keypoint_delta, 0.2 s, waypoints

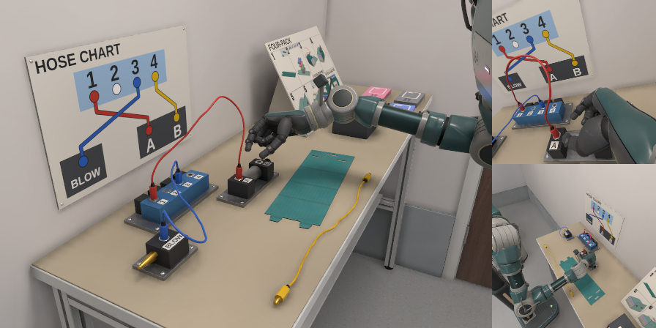R 23 390 901, -59 58 -56, -73 -10 68, 15, tips 15 26 125, 16 68 125, 6 44 74, -10 40 66, -21 39 60. Base. Camera 488, 0 43 90, 100 0 0

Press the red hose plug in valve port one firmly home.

R500500500496500503502501497t500500500i500500500m500500500r500500499l500500500 B500500500
